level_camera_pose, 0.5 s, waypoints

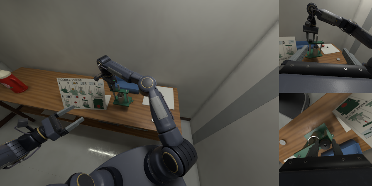R -218 525 530, 0 100 0, -79 0 61, 38. L -319 417 237, 66 7 75, 75 -12 -65, 110. Base. Camera 788, 0 74 67, 100 0 0
R445631382500600500421500561038 L420604309566507575575488435110 B500500500

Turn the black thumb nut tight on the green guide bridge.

R446631382500600500400500508038
